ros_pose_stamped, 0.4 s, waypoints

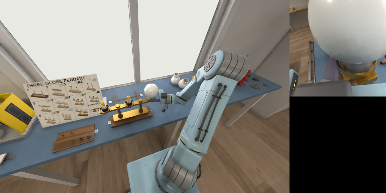R 428 -25 1027, 30 95 -1, 95 -30 1, 66. Base. Camera 18 158 1478, 69 -23 -69, -32 -95 0
pose: {position: {x: 0.4277, y: -0.0248, z: 1.0265}, orientation: {x: -0.570, y: -0.423, z: -0.571, w: 0.413}}
gripper: {position: 0.0659}
base: {forward: 0.0000, left: 0.0000, turn_left: 0.000}

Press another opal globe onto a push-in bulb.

pose: {position: {x: 0.4240, y: -0.0231, z: 1.0271}, orientation: {x: -0.569, y: -0.424, z: -0.571, w: 0.412}}
base: {forward: 0.0000, left: -0.0001, turn_left: 0.000}
